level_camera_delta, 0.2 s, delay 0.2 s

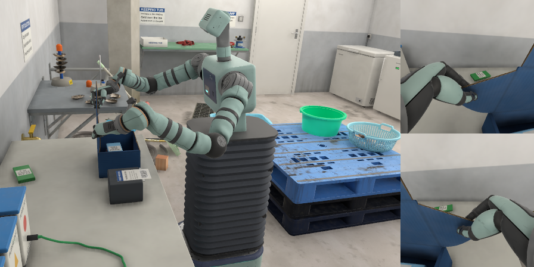R -418 468 1487, 5 65 -76, -100 -1 -7, 0, tips 13 32 104, 14 46 106, 6 37 60. L -320 467 1157, -37 64 67, 88 0 48, 0, tips 13 -33 105, 14 -46 106, 5 -37 60. Base. Camera 668, 2 36 93, 100 -6 0

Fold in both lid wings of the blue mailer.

R527501498499517500501t501507498i501494497m499500501 L521501517500483500500t501485493i503520491m500500498 B500500500
